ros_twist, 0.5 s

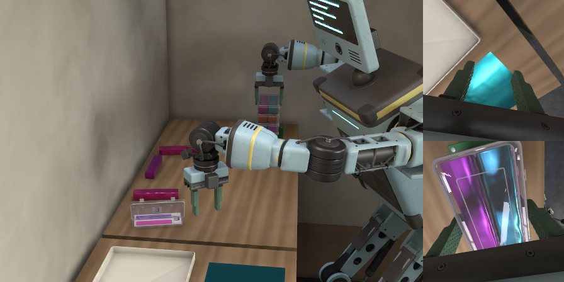R 153 -681 150, -1 1 -100, -92 39 1, 87. L 657 165 158, -1 1 -100, -99 -17 1, 55. Base. Camera 1060 1621 950, -26 -89 -37, -96 28 0

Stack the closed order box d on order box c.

right_twist: {linear: {x: 0.000, y: 0.000, z: -0.001}, angular: {x: 0.00, y: -0.01, z: 0.00}}
right_gripper: {position: 0.102}
left_twist: {linear: {x: 0.000, y: 0.000, z: 0.000}, angular: {x: 0.00, y: 0.00, z: 0.00}}
left_gripper: {position: 0.055}
cmd_vel: {linear: {x: 0.000, y: 0.000}, angular: {z: 0.000}}
